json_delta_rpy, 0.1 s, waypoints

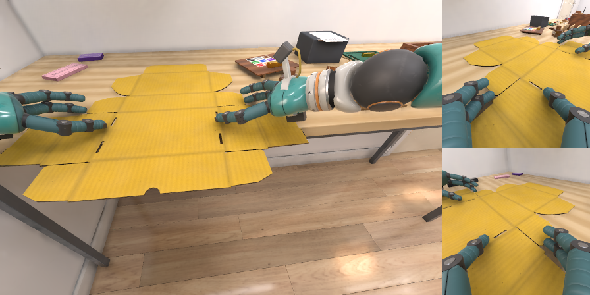R 521 -88 821, 59 68 -44, 76 -65 0, 90, tips 0 -54 146, 12 53 147, -12 54 146. L 532 218 821, 58 -69 -43, -77 -63 -2, 86, tips 0 54 146, 12 -53 147, -12 -44 147. Base. Head -8 44. Camera 189 -10 1023, 71 -10 -69, -13 -99 0

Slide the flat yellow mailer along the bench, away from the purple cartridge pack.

{"right": {"position": {"x": -1.3, "y": 0.8, "z": -3.1}, "rotation": {"roll": 0.3, "pitch": 0.6, "yaw": -0.2}, "grip": 0.70, "thumb": {"thumb_x": 0.0, "thumb_y": 0.5, "thumb_z": -0.3}, "index": {"index_x": 0.0, "index_y": 0.1, "index_z": 0.0}, "middle": {"middle_x": 0.0, "middle_y": -4.3, "middle_z": 1.0}}, "left": {"position": {"x": 0.2, "y": -0.2, "z": -3.4}, "rotation": {"roll": -0.1, "pitch": 0.8, "yaw": -0.3}, "grip": 0.71, "thumb": {"thumb_x": 0.0, "thumb_y": -0.3, "thumb_z": -0.1}, "index": {"index_x": 0.0, "index_y": -0.3, "index_z": 0.0}, "middle": {"middle_x": 0.0, "middle_y": -7.8, "middle_z": 0.1}}, "head": {"pan": 0.4, "tilt": -0.5}}
